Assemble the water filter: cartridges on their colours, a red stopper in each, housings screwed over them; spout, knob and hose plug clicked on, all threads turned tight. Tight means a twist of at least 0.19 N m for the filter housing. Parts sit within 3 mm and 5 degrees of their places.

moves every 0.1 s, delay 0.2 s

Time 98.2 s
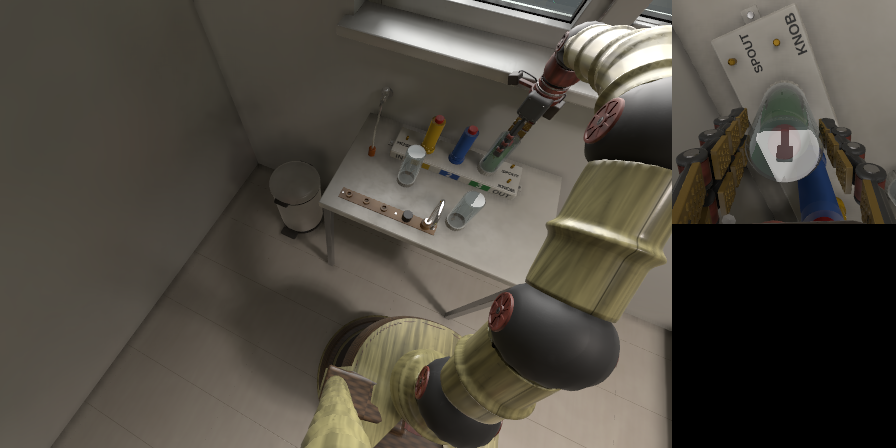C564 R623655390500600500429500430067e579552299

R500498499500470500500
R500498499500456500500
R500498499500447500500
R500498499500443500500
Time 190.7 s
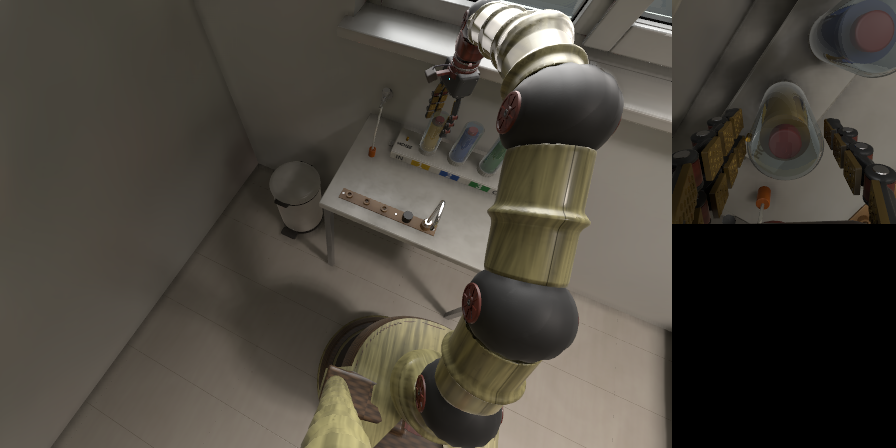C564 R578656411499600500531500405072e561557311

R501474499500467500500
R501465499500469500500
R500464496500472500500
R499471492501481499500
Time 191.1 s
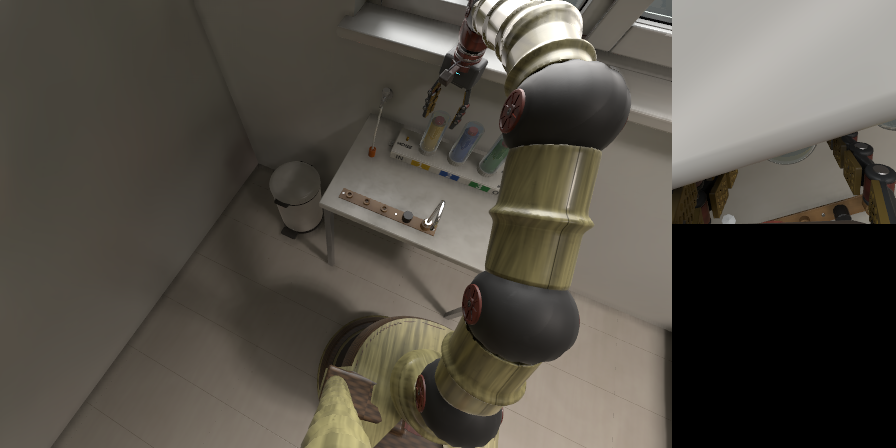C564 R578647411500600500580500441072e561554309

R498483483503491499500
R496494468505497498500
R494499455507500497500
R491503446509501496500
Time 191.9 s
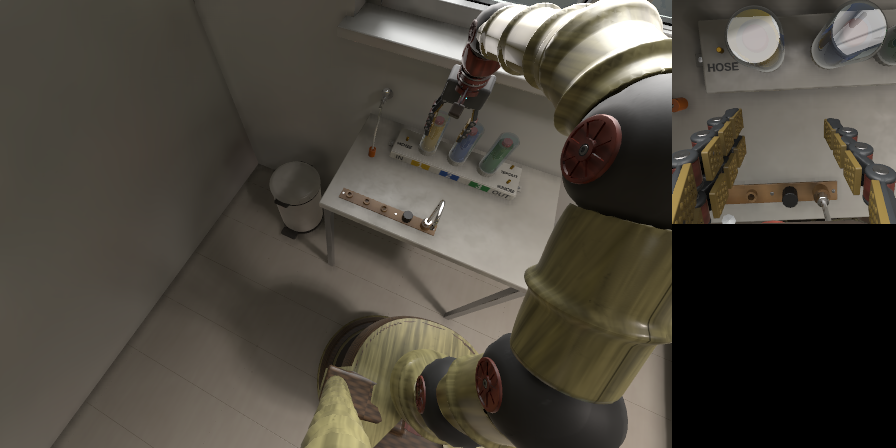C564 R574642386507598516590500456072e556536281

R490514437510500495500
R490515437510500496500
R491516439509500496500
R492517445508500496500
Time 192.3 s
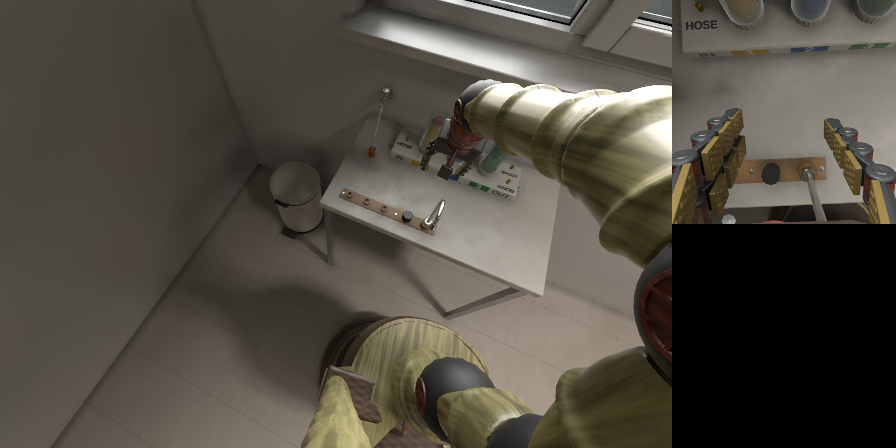C564 R569648361515594531590500456072e551530253

R494517455507500496500
R497516471505500498500
R499512485502500499500
R500506495
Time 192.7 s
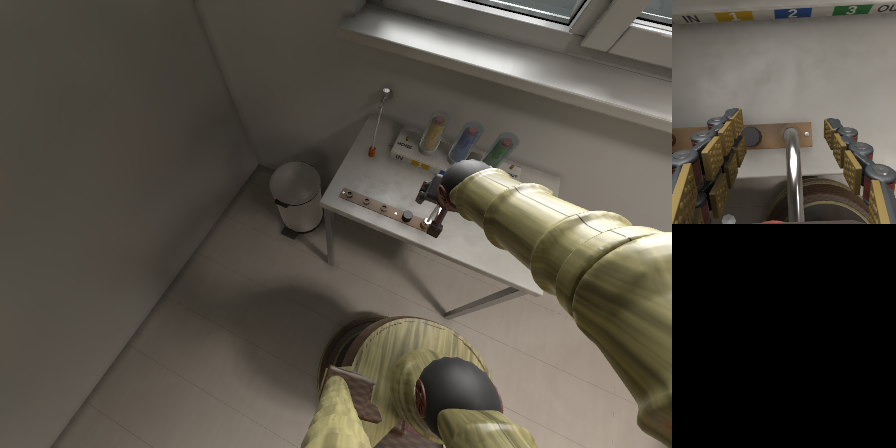C564 R566655341520588542590501456072e549531230

hold
R501499499
hold
R501499498500500500472
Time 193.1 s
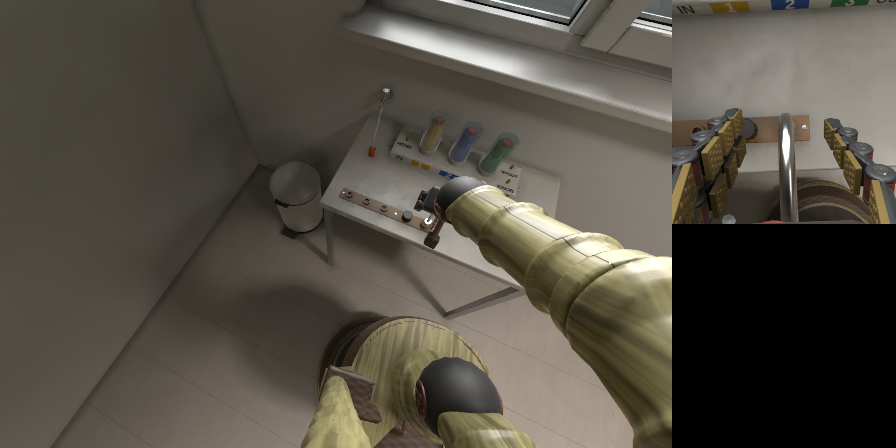C564 R566658339521588543590500456072e549533227

R502502500500501500500
R504508502
R506515505501502501500
R507518506
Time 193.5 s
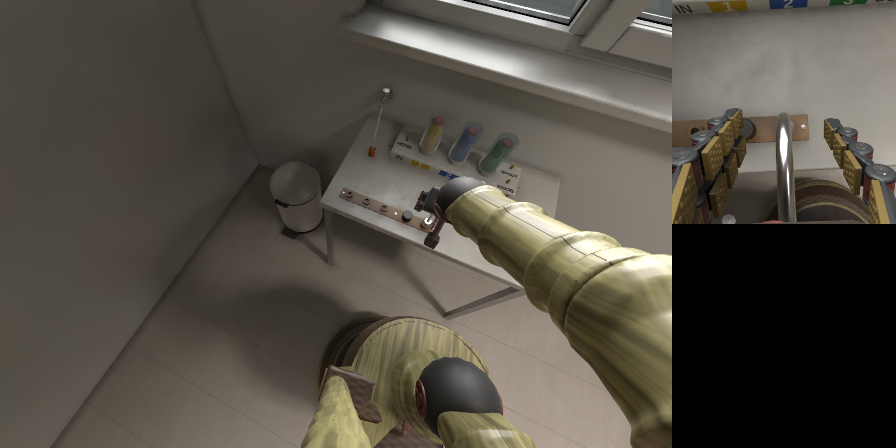C564 R567660339521588542589500455068e549533229

R506515505
R504509504
R501504502
hold
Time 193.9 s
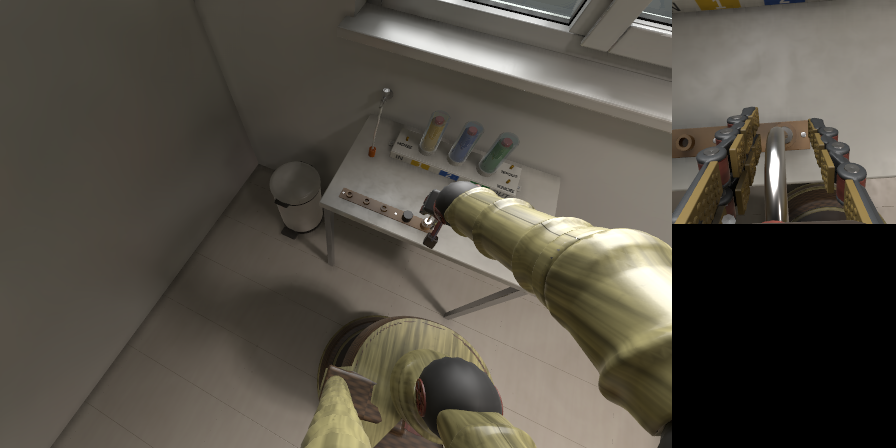C564 R569666341521588543589501454044e549535234

hold
hold
R501498498500500500460
R501498499500500500460
R501498499500500500460
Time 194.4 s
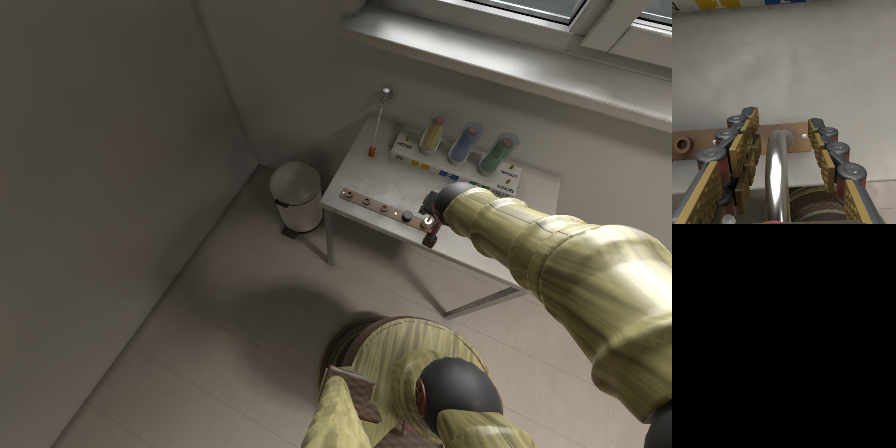C564 R569667342521588543589501454044e549535236

hold
R500499499500500500460
hold
hold
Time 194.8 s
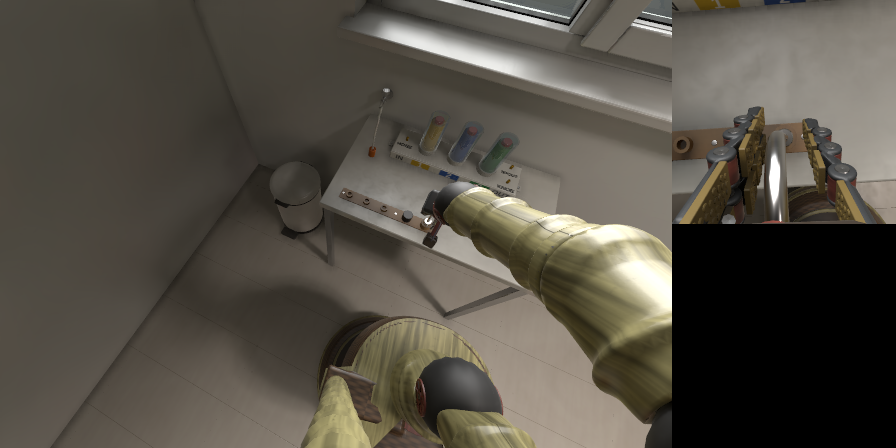C564 R569667342521588543589501454030e549535236

R501498499
hold
hold
hold
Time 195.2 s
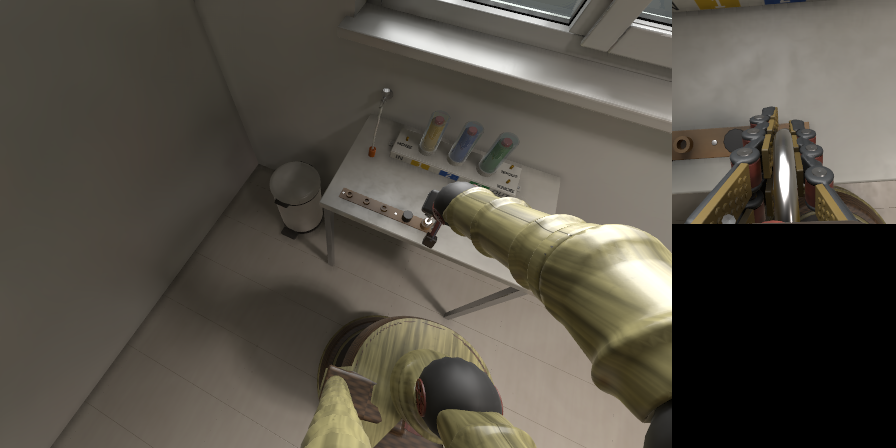C564 R569667342521588543589501454009e549535236

hold
R501497499
R501491498
R500483498
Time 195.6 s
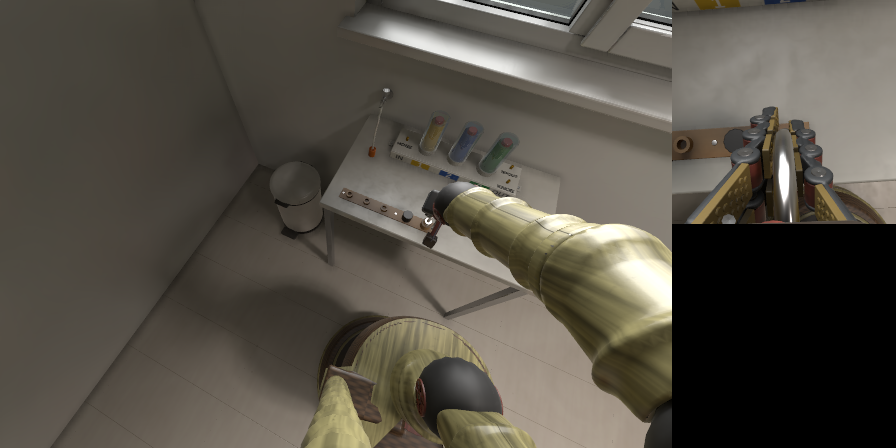C564 R569667342521588543589501454009e549535236

R500475497
R501471497
R505474500
R513479504
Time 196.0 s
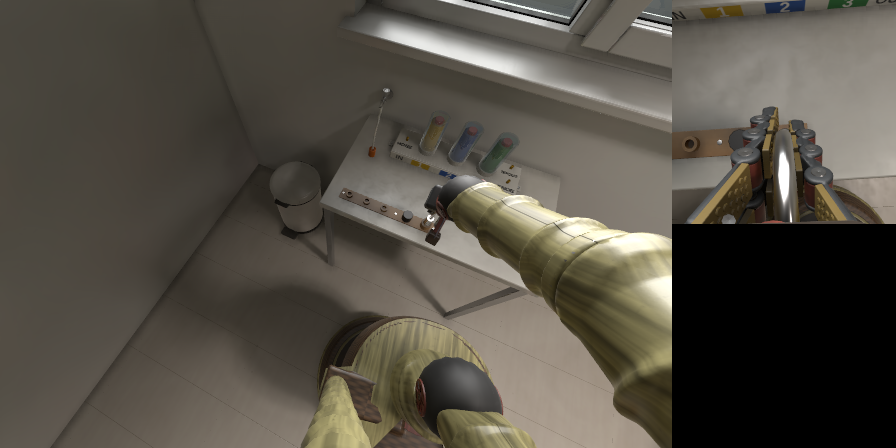C564 R569658341521588543589501454009e549532230

R527484511
R541486518499500500500
R552490523
R557492525499500500500
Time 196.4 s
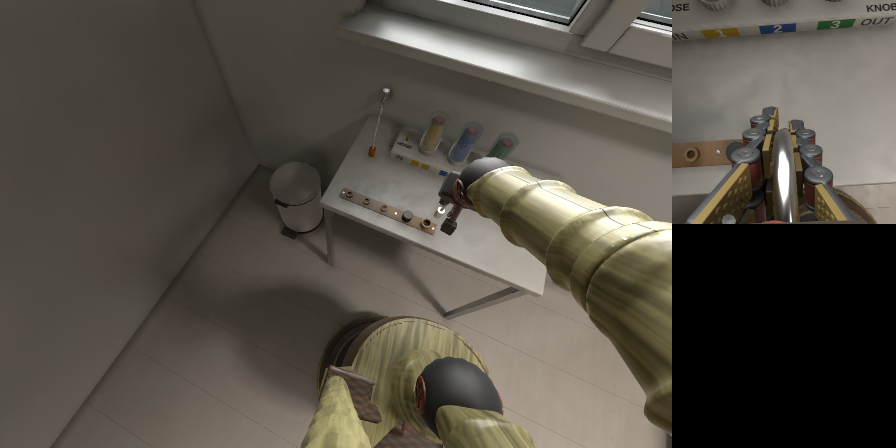C564 R576652345520588542589502454009e549530230

R560493525
R560493525499499499500
R560494526499499499500
R559495527
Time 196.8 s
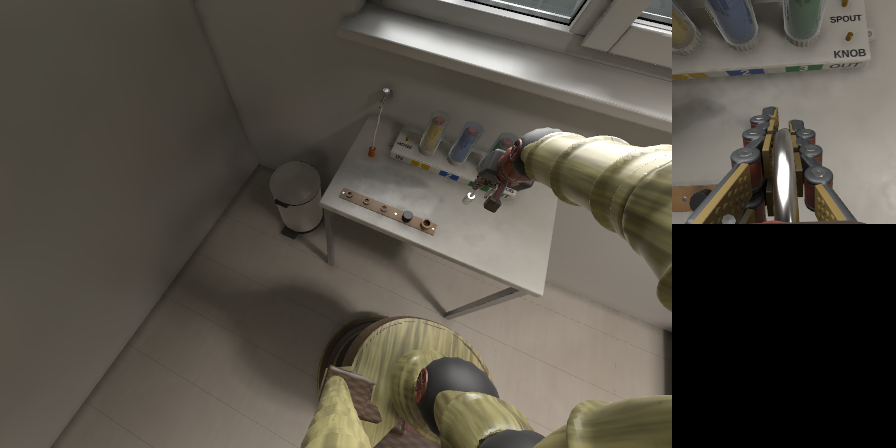C564 R599650355519589541589502455009e553529244

R559496527499500499500
R558497528
R557499530499500500500
R554501532
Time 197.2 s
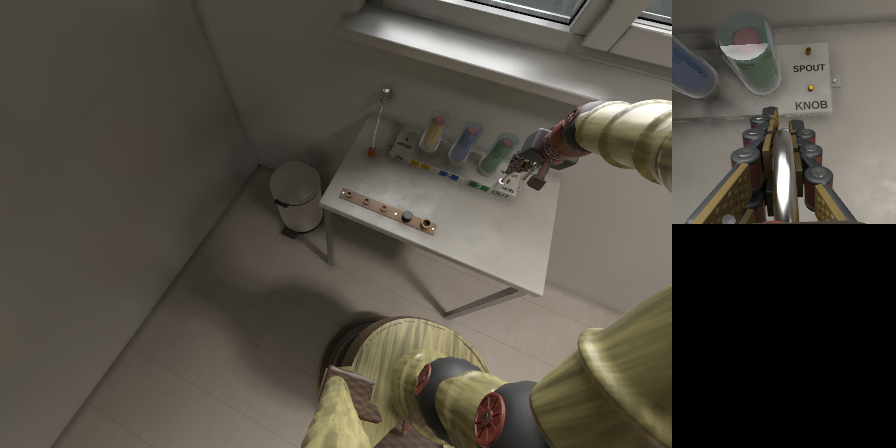C564 R626648367518590539590501456009e566532263

R547502533500500499500
R537504530
R522504524
R510504515500500499500
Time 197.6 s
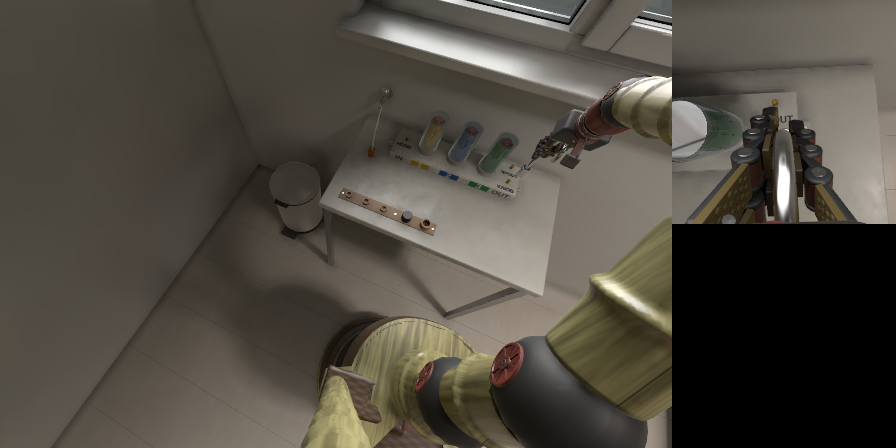C564 R644650379517591538590501456009e576538274

R502501507
hold
hold
hold
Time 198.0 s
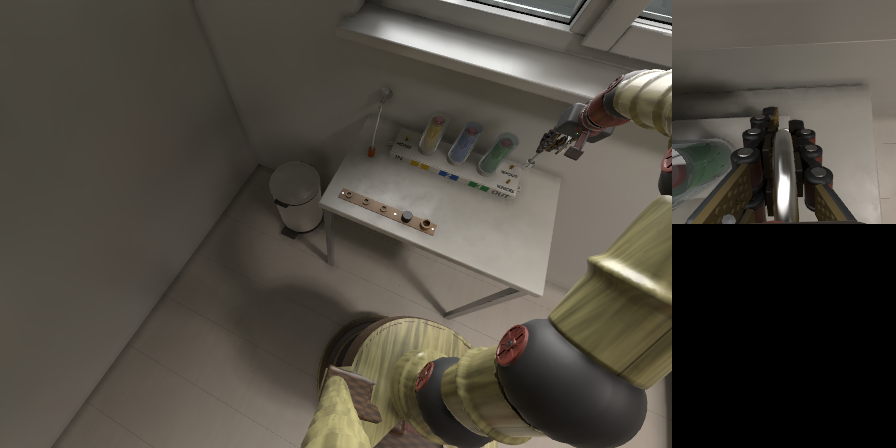C564 R649652385518591538590500456009e581542281

hold
hold
R498498500
hold
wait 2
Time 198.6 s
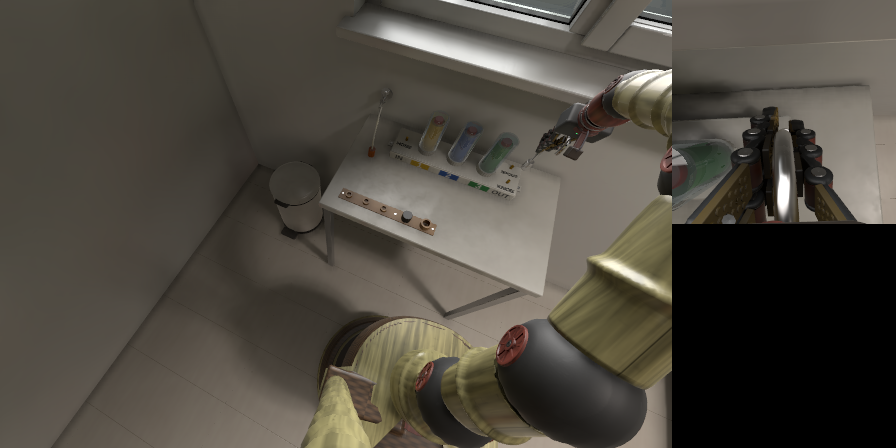C564 R648652385518591538590500456009e581542281

R495501504
R492503510
R489507513
R490507513501500499500
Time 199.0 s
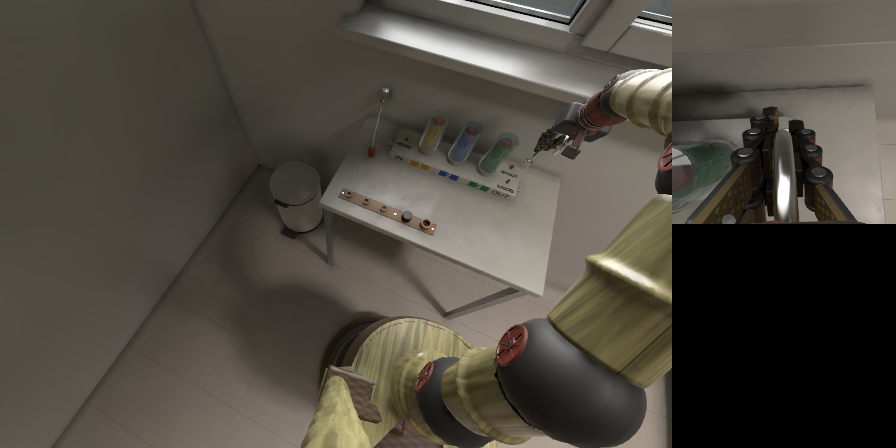C564 R647652386518591538590500456009e581543282

R493508507
R497507502
R499507499
R500506499
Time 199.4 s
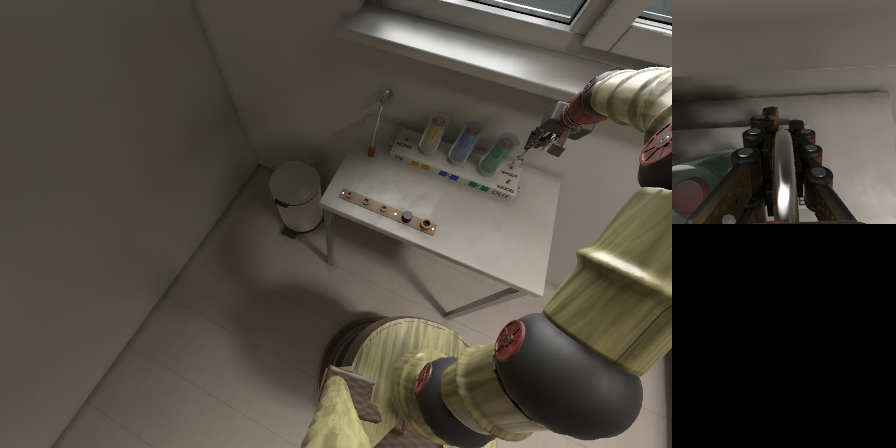C564 R644656390519590538590500456009e580544285

hold
hold
hold
hold
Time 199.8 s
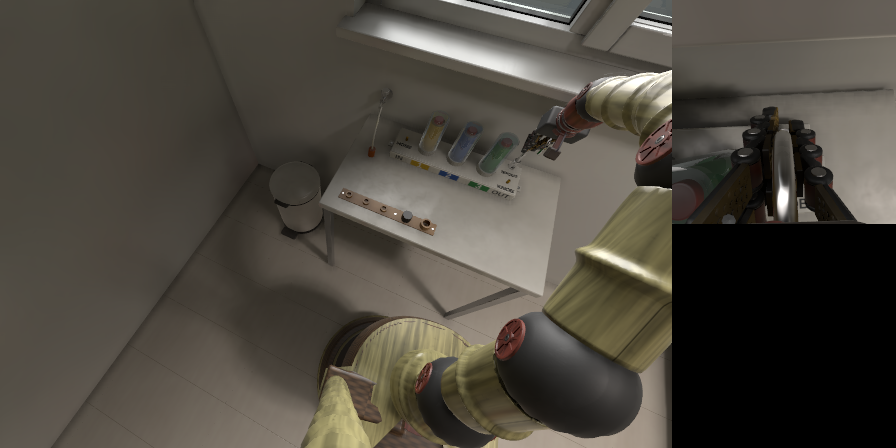C564 R644659391519590538590500456009e581545286

hold
hold
R500498499
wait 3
R499501499
R499505499
R499509498
R499510498
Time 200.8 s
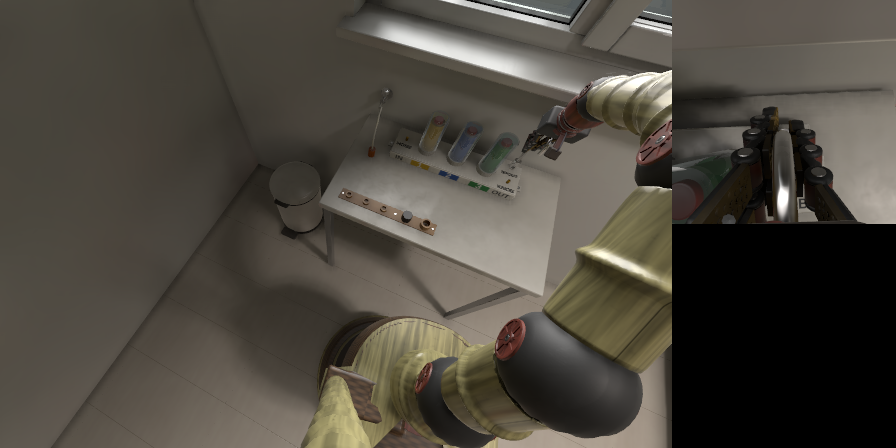C564 R644659391519590538590500456009e581546286

R499514498
R499518498
hold
hold
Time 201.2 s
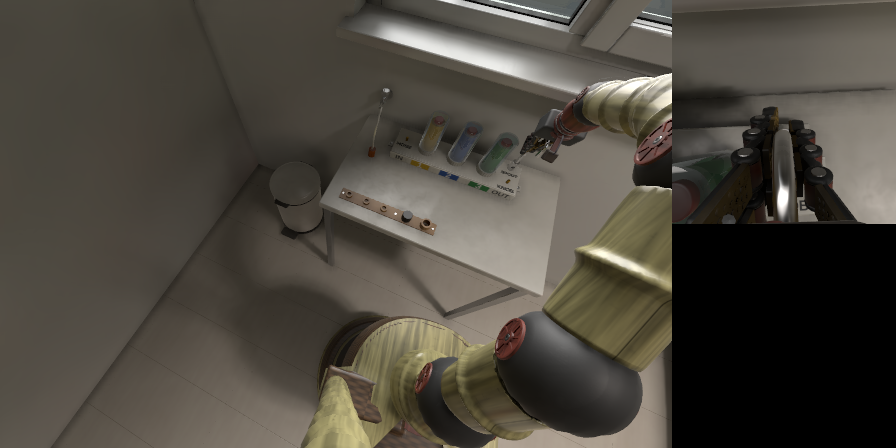C564 R645660392520590540590500456009e582547288

R499512497
R499506497
R499501498
R499496498
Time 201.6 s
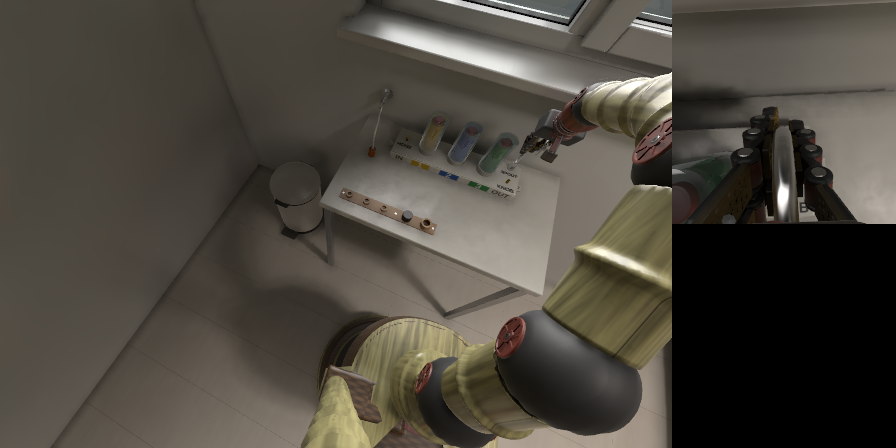C564 R645660392520590540590500456009e582547288

R499495498
hold
hold
R499495498500500500527
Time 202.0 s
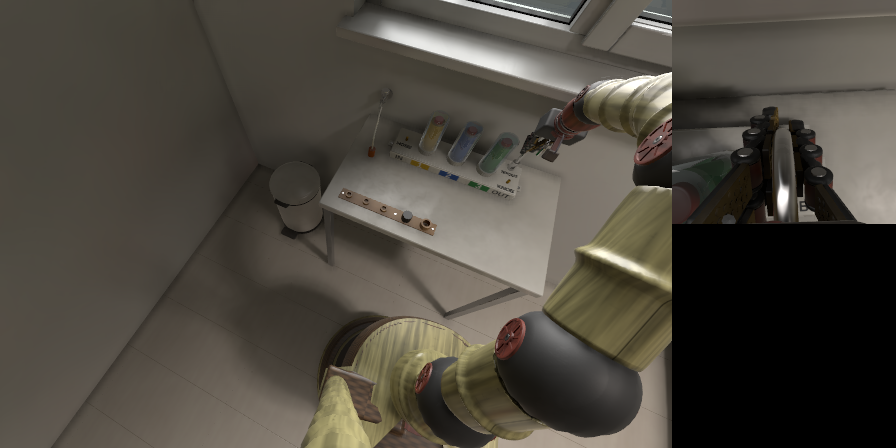C564 R644660391519590539590500456009e581546286

hold
hold
hold
hold
hold
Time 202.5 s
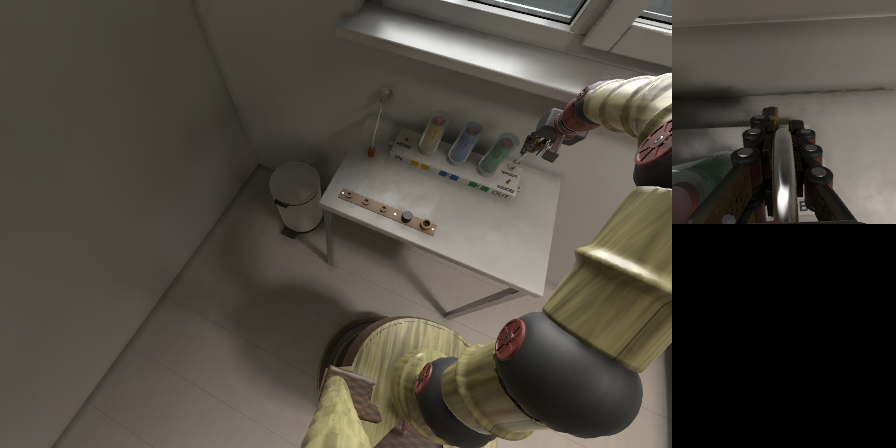C564 R644660390519590539590500456009e581546286

R500499500
hold
hold
hold
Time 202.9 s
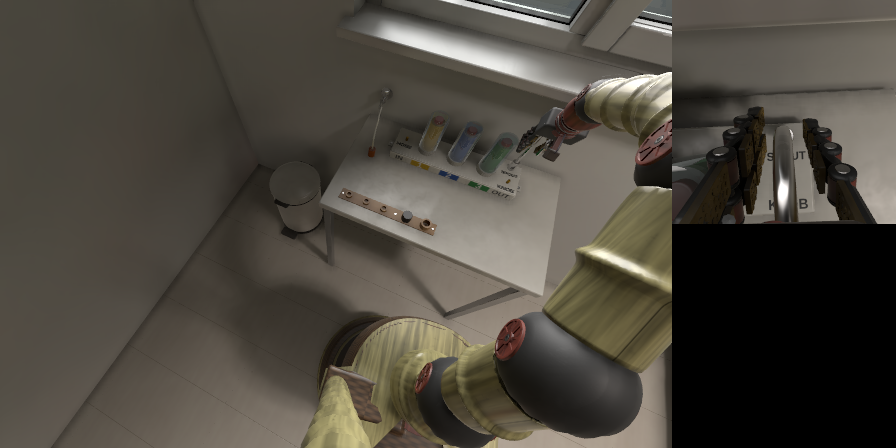C564 R644659390519590539590500456036e581546286

R498496496
R496494492
R493489486
R490484479
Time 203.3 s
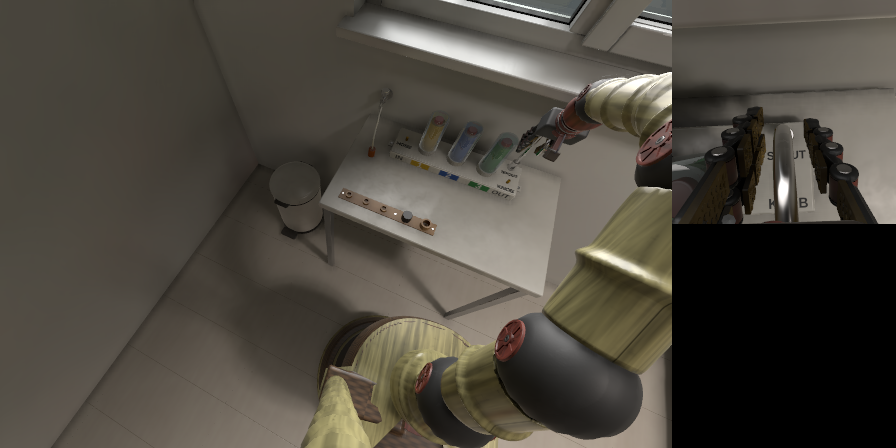C564 R644659390519590539590500456036e581545286

R489480476
R488479475
R487479474
R486479473
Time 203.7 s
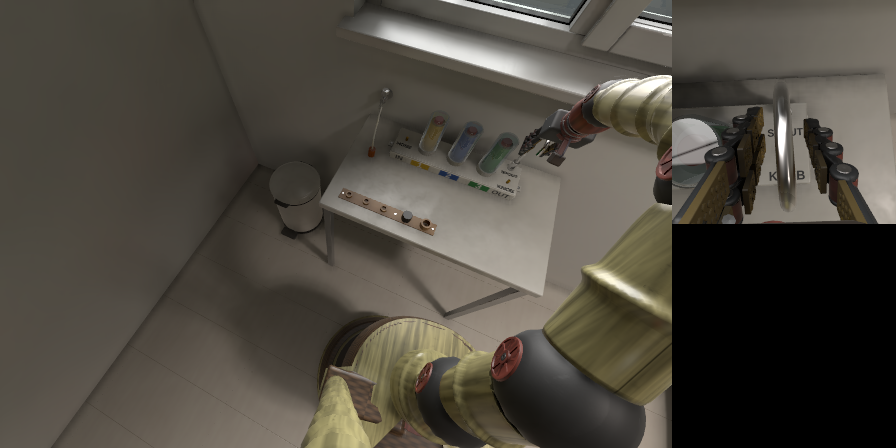C564 R640653382519590539590500456036e577540279

R481478468499498501500
R472478461498495501500
R460484458498490501500
R450496461498485501500
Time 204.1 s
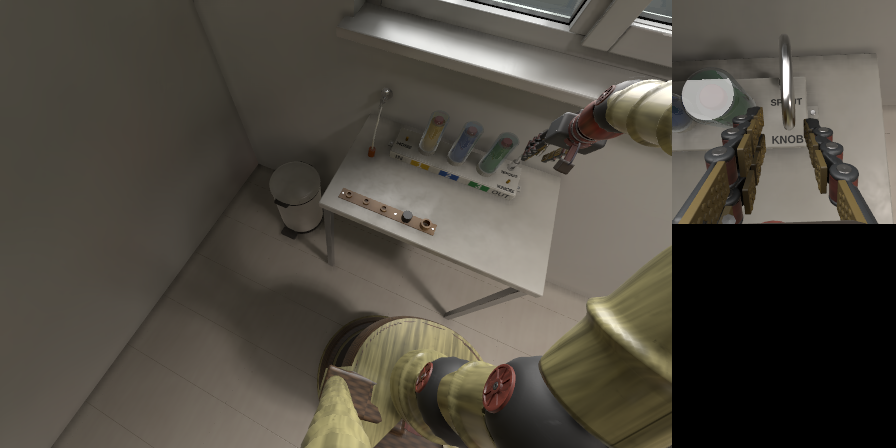C564 R633644370518590539591500458036e570534267

R445510468498480502500
R443521477498476502500
R443528482499475502500
R443531484500474502500
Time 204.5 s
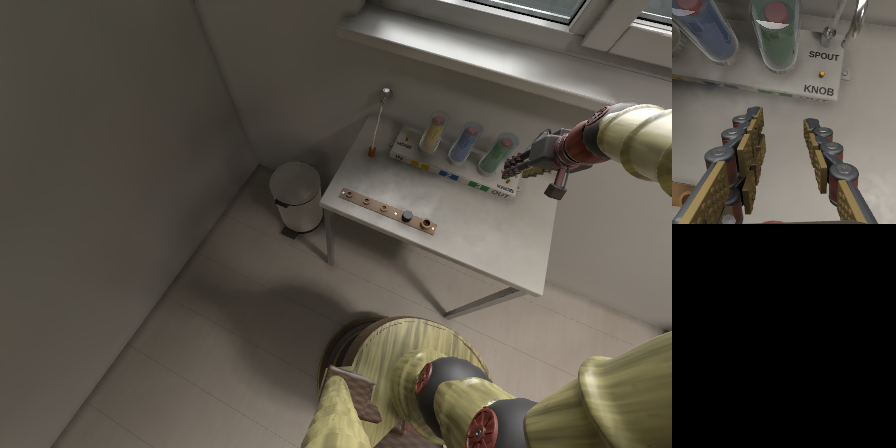C564 R613644356508591540598500479036e560529252

R443531483501474502500
R443531483502474502500
R443531484504475502500
R443531485505475502500
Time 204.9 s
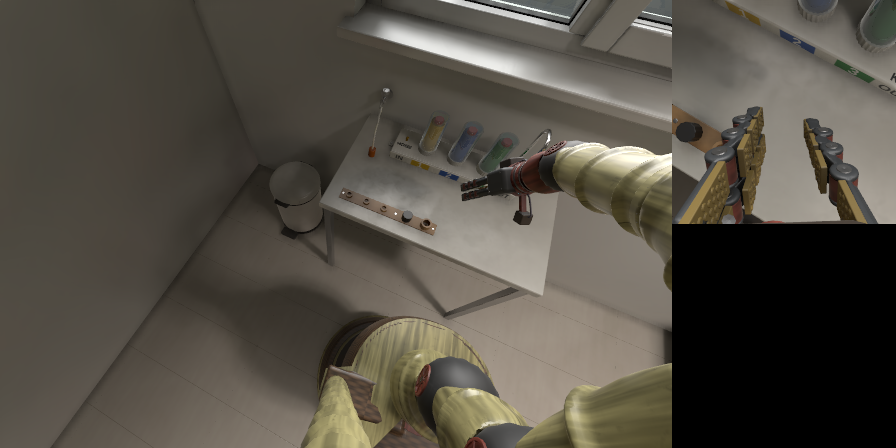C564 R590657350493591541599501514036e556531248

R447531487505477502500
R452531490505479502500
R464526494504485502500
R478519498503491501500
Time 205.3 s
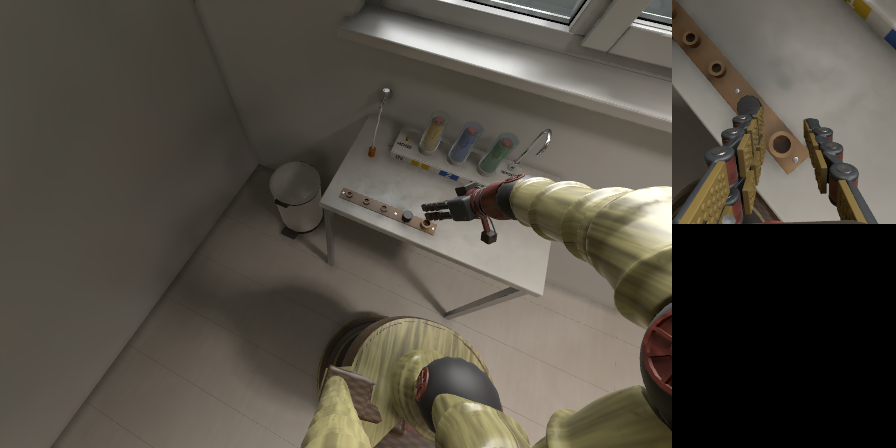C564 R567670345478588541589501546036e554535247

R490511501502496501500
hold
hold
R500498499
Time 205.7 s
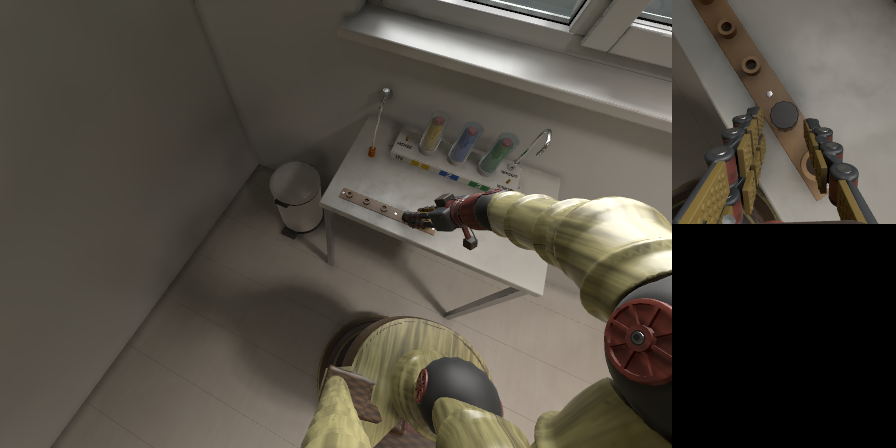C564 R559678344472587542583500556036e554540249

hold
R499501500500500500512
R499504501
R498510503
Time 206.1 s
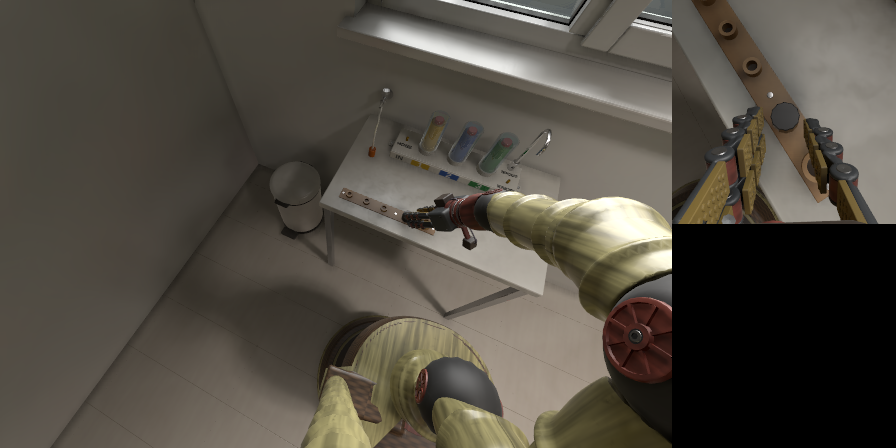C564 R559678344472586542583500556036e554541249

R497515506
R495517507
R496513505
R498506503
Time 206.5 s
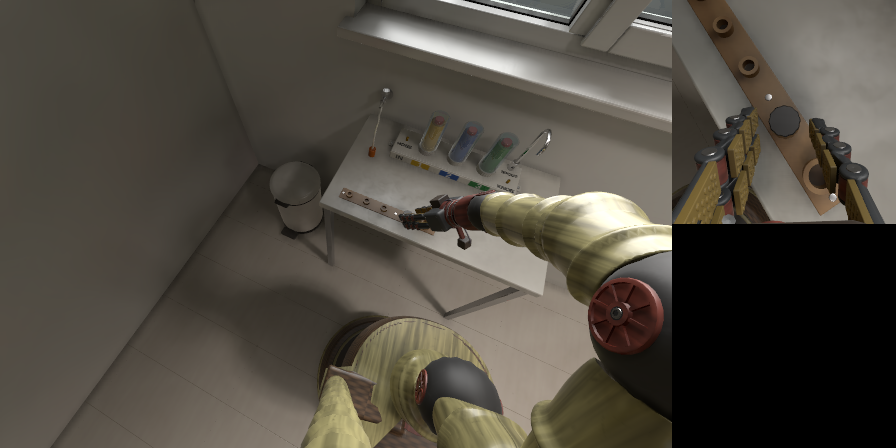C564 R557683346472587541583500556048e555543253

hold
hold
hold
hold
hold
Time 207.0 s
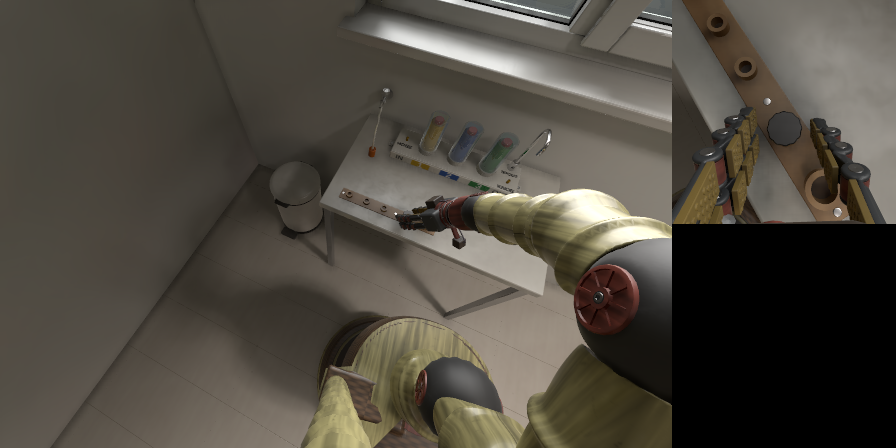C564 R557686348472587541583500556048e556545256

R501499499
hold
hold
hold
R500498500500500500472
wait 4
